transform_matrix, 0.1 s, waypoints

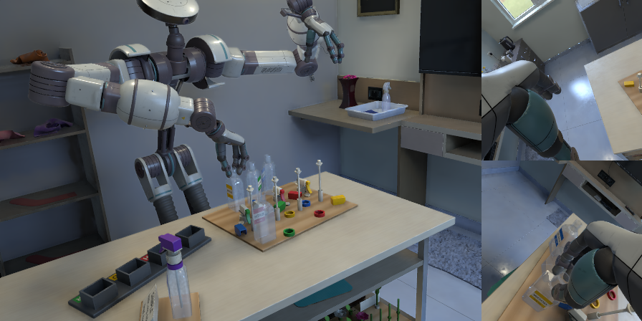R 534 -136 156, 0 0 -100, 0 100 0, 15, tips 21 40 153, 34 75 155, 9 75 155. L 544 365 468, 0 0 -100, -100 0 0, 119, tips 21 14 152, 30 -130 154, 6 -130 154. Base. Camera 1637 -1059 656, -72 63 -31, 68 73 -9
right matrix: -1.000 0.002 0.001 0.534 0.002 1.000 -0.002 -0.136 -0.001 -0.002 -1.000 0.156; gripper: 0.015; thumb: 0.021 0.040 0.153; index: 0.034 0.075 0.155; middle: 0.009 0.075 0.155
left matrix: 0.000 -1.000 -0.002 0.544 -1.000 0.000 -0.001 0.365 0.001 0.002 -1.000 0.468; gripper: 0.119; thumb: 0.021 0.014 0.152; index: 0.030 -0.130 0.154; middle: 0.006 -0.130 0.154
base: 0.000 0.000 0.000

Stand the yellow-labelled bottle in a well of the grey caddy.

right matrix: -1.000 0.000 -0.001 0.536 0.000 1.000 0.004 -0.149 0.001 0.004 -1.000 0.166; gripper: 0.000; thumb: 0.022 0.050 0.150; index: 0.033 0.069 0.153; middle: 0.008 0.071 0.153
left matrix: 0.000 -1.000 0.000 0.545 -1.000 0.000 0.000 0.365 0.000 0.000 -1.000 0.467
